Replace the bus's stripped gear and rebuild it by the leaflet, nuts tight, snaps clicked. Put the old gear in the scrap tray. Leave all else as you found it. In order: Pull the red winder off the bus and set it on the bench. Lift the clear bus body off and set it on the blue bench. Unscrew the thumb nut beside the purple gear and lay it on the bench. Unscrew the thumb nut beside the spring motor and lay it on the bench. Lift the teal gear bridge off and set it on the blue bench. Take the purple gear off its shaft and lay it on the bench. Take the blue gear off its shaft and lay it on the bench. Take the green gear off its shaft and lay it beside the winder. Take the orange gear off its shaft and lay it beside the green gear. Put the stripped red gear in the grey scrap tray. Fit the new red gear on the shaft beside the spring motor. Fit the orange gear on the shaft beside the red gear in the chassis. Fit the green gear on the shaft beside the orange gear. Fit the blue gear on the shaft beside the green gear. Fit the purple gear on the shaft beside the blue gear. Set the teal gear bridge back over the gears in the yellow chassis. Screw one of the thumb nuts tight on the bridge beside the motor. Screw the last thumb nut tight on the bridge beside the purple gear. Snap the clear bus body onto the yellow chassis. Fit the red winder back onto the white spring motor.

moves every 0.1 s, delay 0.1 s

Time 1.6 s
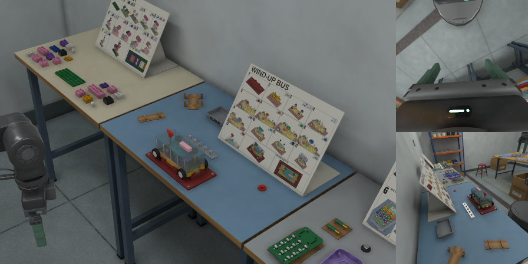C534 R406725485500600500476500597110e318653459

hold
B502501500
B506505500
B512511500
B519517500
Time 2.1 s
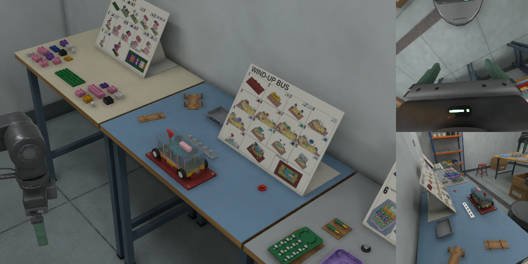C534 R407725486500600500476500597110e319653460

B525522500
B530526500
B535531500
B540535500
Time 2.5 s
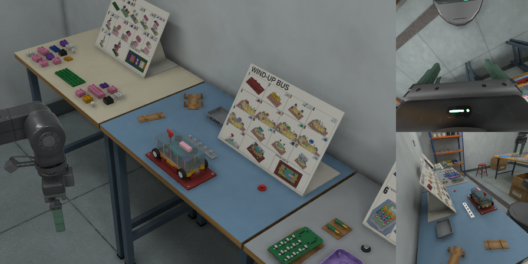C534 R415725498500600500476500597110e326653470

B544538500
B547541500
B550544500
B552546500
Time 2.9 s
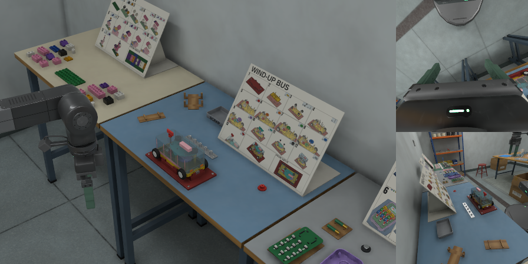C534 R430725519500600500476500597110e340653490

B554547500
B555548500
B554548500
B553547500
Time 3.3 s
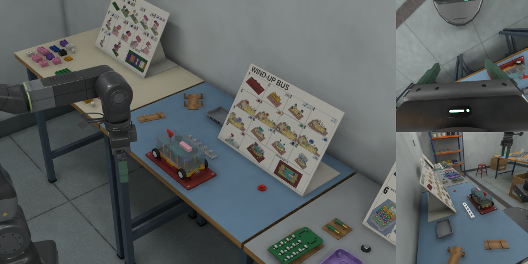C534 R448725545500600500476500597110e358653515

B552545500
B550544500
B547541500
B543538500
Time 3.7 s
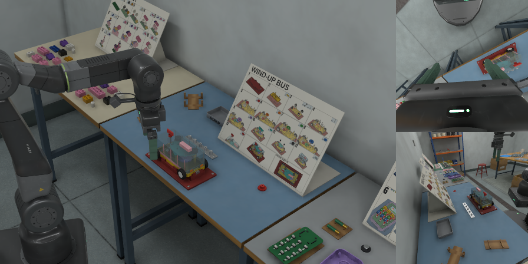C534 R464725569500600500476500597110e374653540

B539534500
B535530500
B529526500
B523521500
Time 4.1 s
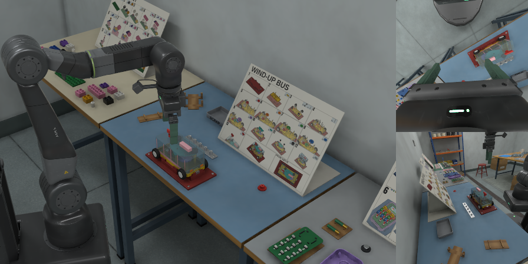C534 R477725586500600500476500597110e388653558

B518515500
B512510500
B505505500
hold
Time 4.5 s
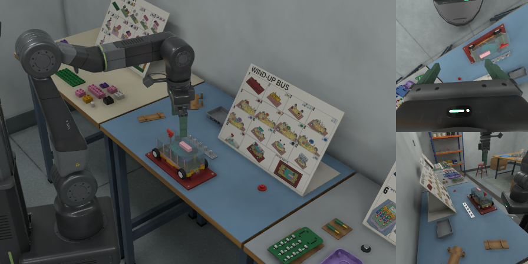C534 R482725594500600500476500597110e394653567

hold
hold
hold
R504502507500503500460
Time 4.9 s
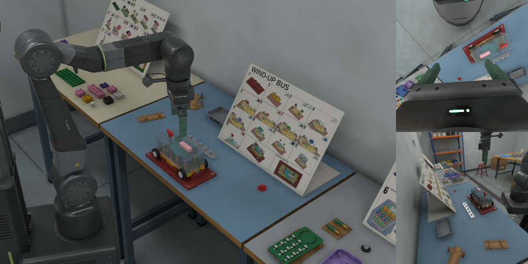C534 R481725593500600500476500597110e394653567

R509504517500507500460
R517507530500513500460
R522510541500518500500
R523512546500521500460
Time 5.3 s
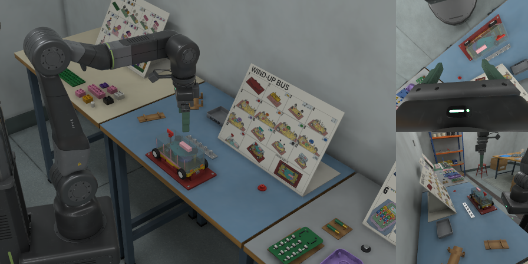C534 R486727603500600500490500600085e399653570

R519513546500523500460
R513514546501525500460
R505516546501528499460
R488517541501531499469
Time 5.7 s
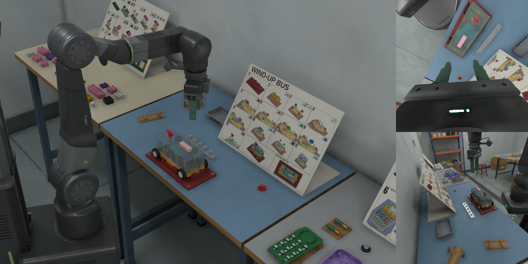C534 R493733623499600499525501597042e413654580

R473517533501532499500
R461518522501530500500
R456521515501526500500
R463527509501520500500
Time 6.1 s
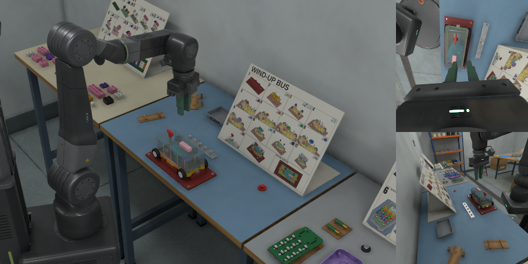C534 R481741635500600499565500576022e412654582

R475532505500514500500
R488529502500507501500
R495522501
R499512500501500500500
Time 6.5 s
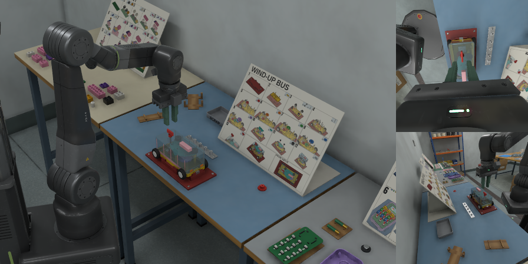C534 R472753638500600499577501564022e410654582

hold
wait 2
R500500499
hold
hold
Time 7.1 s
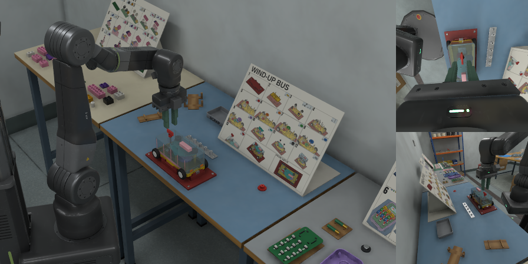C534 R472755638500600500577500564022e411654583

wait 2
R499505500
R498511501
R498515502
R499515502
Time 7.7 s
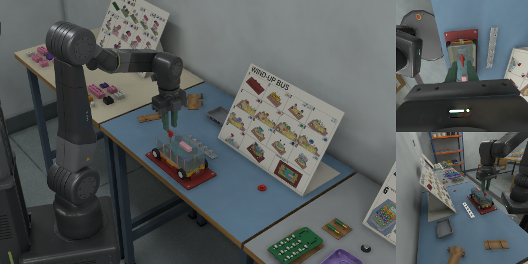C534 R472758638500600500577500564022e411654584

R500512500
R500509499
R500505499
R500503500
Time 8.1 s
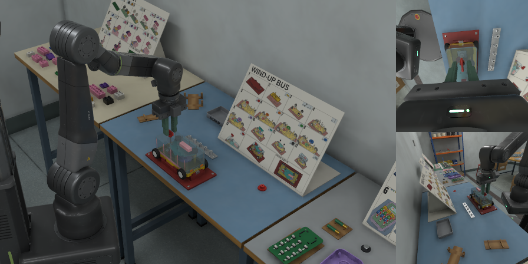C534 R472763638500600500577500564022e413655587

hold
hold
R500499499500501500478
hold
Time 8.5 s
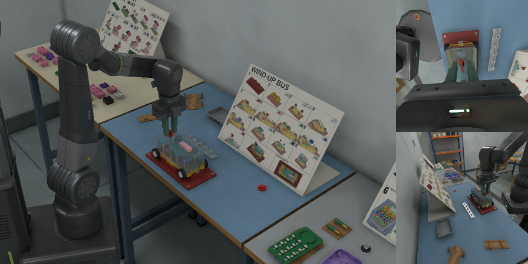C534 R472764639500600500577500564022e414655587

R500500499500500500500
hold
hold
hold
hold
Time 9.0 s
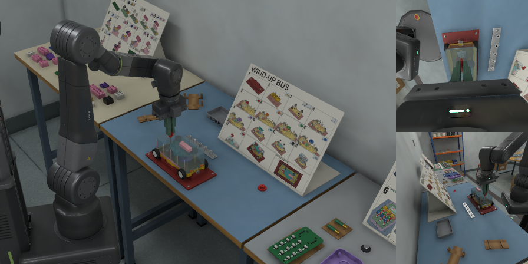C534 R472764638500600500577500564005e414655587

hold
R499491499
R499483501
R495478506
R489478512
R482485522
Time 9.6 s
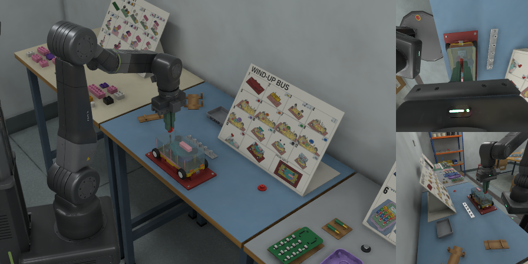C534 R471758640500600500577500564005e412654585

R475494530
R468500539
R464501543
R463503544
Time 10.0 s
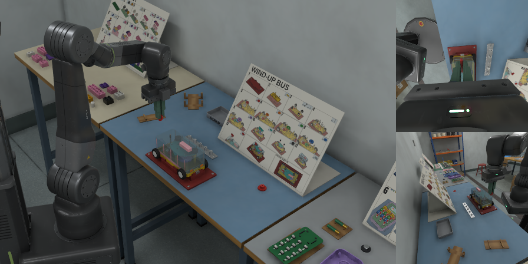C534 R461754652500600499577500564005e410654587

R465506542
R472520534
R479534525
R488547514
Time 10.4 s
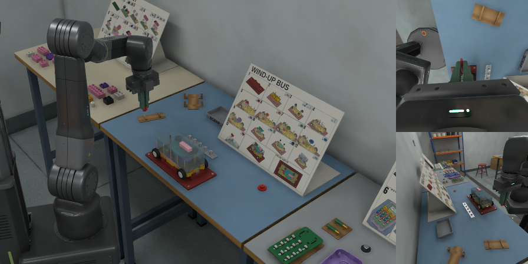C534 R446758669500600499577500564005e409656597

R496553505
R500550500
R501541498
R500527498
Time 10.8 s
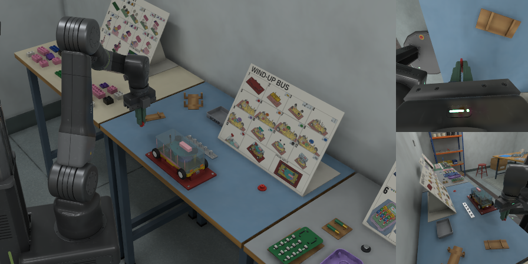C534 R443779673500600499577501564005e411660610

R500515499
R500506499
R500503499500500500517
hold
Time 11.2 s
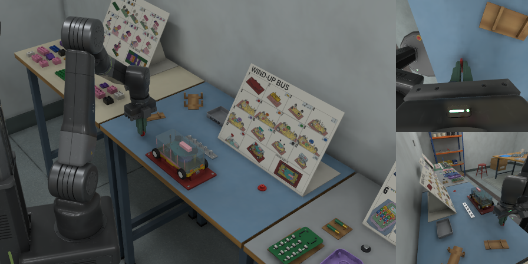C534 R443787673500600500577500564005e413663615

hold
hold
hold
hold
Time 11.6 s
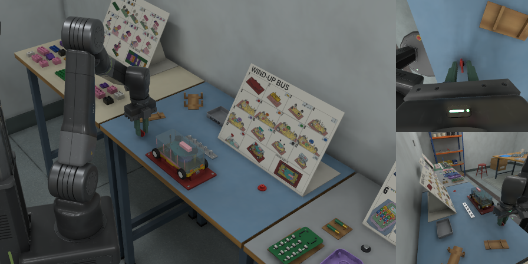C534 R443788673500600500577500564022e413663616

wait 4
R500499498
hold
hold
hold
R500490499
R500477499
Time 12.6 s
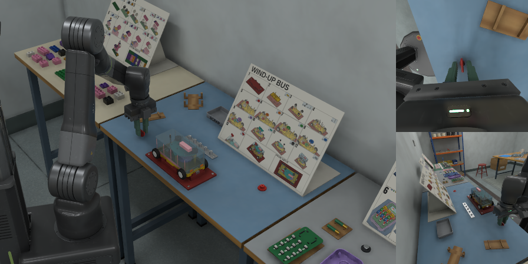C534 R443787673500600500577500564022e413663615

R500460499
R501448499500500500540
R505445493500500500540
R511451485500500500540
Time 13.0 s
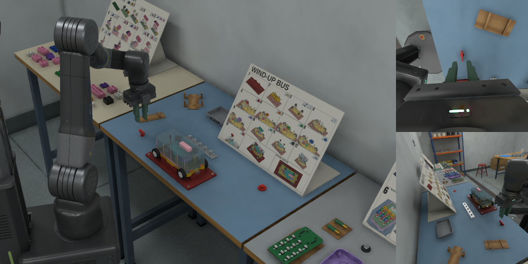C534 R443769672500600500577500564022e410659606

R521466474500500500540
R530481463500500500540
R536492456500500500538
R538498452
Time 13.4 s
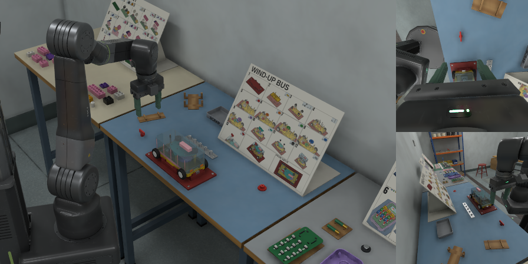C534 R453757660500600501577500564083e410655592

R539500451
R539500451
R537500454
R534502459
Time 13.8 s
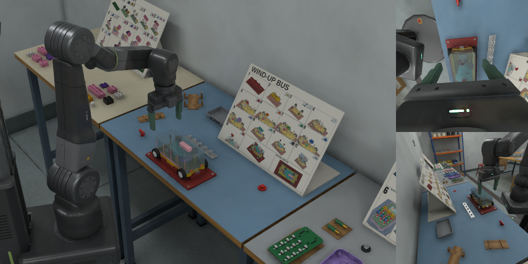C534 R470757640499600501577500564098e411654584

R526511469
R517521479
R508529489
R503532496
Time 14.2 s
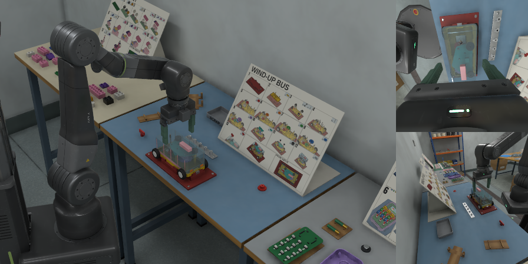C534 R480763628500600501577500564098e414654584

R500526499
R500517499
R500509499
R500503500500500500460
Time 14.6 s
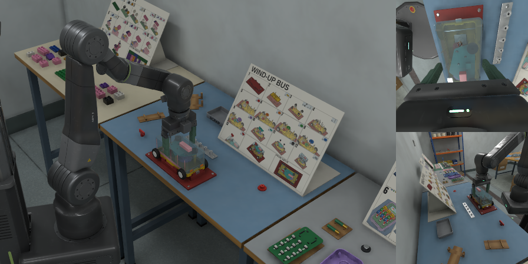C534 R480772628500600500577500564098e419656589

R500500500500500500460
R499500500500500500460
R499500500500500500460
R499500499500500500460
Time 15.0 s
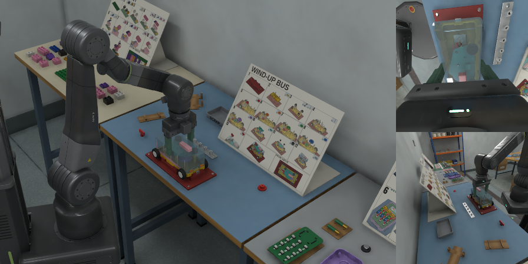C534 R480773628500600500577500564079e420656589

R499500499500500500490
R499500499500500500490
R499500499500500500490
hold
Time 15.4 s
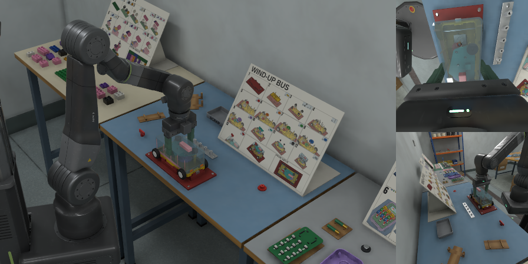C534 R480773628500600500577500564080e420656589

hold
hold
hold
hold
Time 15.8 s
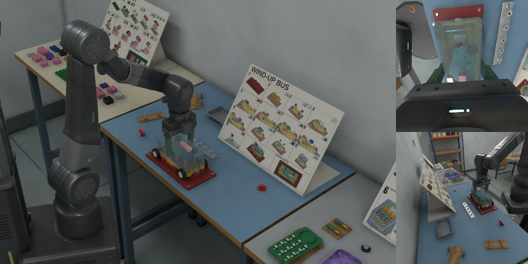C534 R480773628500600500577500564080e420656589

R499495499
R500489499
R500481499
R500475499
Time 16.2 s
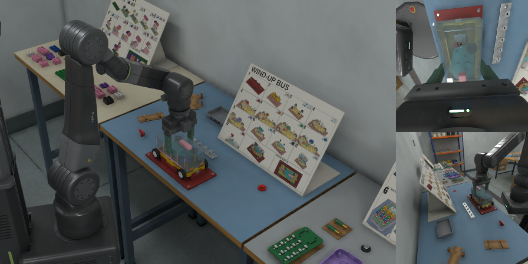C534 R480770628500600500577500564080e419656588

R500463500
R501454499
R505459493
R511471485
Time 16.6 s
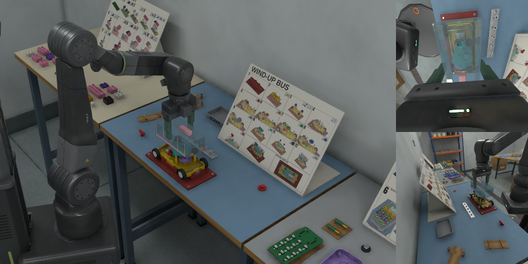C534 R481754628500600500577500564080e413654582

R520485475
R527495466
R534499458
R537500454
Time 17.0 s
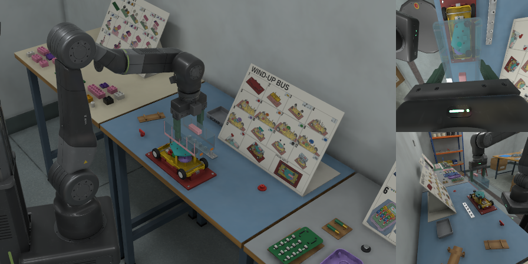C534 R490749616499600501577500564080e413654580

R538500452
R538500452
R537502453
R535506456
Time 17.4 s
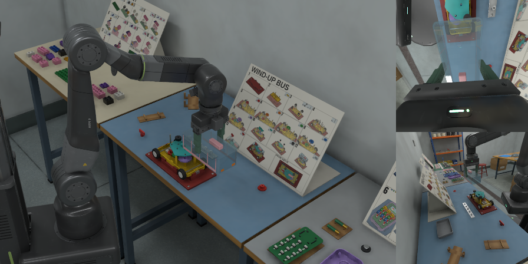C534 R507749596499600501577500564080e421655580

R529519464
R522534473
R512547485
R504553494
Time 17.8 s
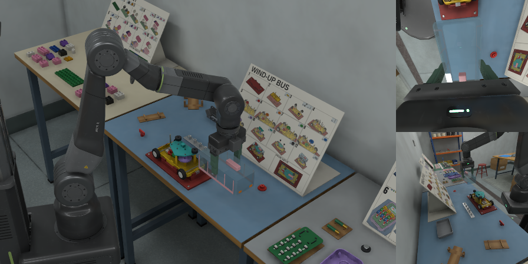C534 R518759582499600500577500564080e434658579

R499550499
R498541500
R499527501
R499515501
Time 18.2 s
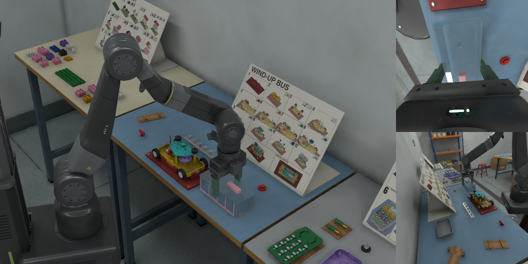C534 R518779582499600500577500564080e445662581

R499507500
R499503500500500500519
hold
R499500500
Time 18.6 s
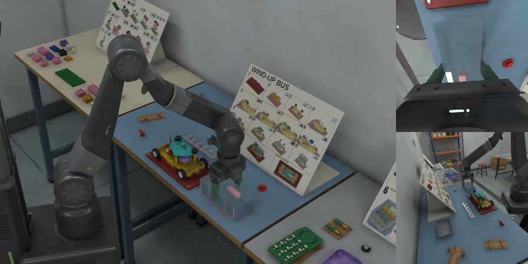C534 R519782582500600500577500564080e448664582

hold
hold
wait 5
R498499500
hold
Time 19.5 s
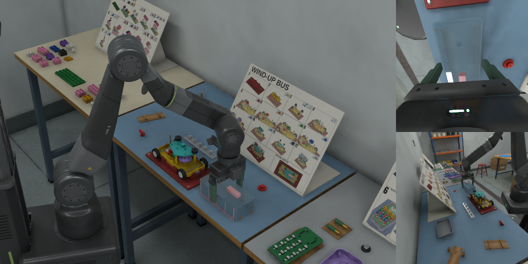C534 R519782582500600500577500564099e448664582

hold
hold
R499491500
R499480501500500499500
R499465501500501499500
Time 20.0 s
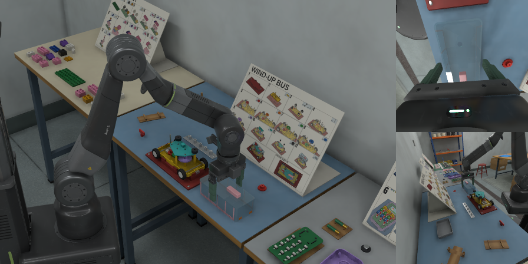C534 R518780582500600500577500564099e447663582

R497455503500503500460
R491455513500512500460
R484463524500522500460
R477477534500531500500
